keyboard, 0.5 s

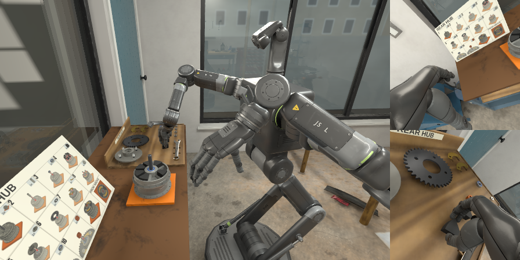R -175 581 1050, 0 100 0, -43 0 90, 32, tips 15 24 124, 24 70 125, 6 71 125, -10 40 66, -22 39 60. L 54 316 426, 0 100 1, 97 0 23, 96, tips 15 12 123, 21 -106 124, 4 -106 125, -13 -107 122, -28 -104 102. Base. Camera 617, 0 43 90, 100 0 0

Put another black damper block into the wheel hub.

R> x20 thumb 1 7 -1 index -1 -4 -1 middle 0 -4 -1 little 0 1 -1
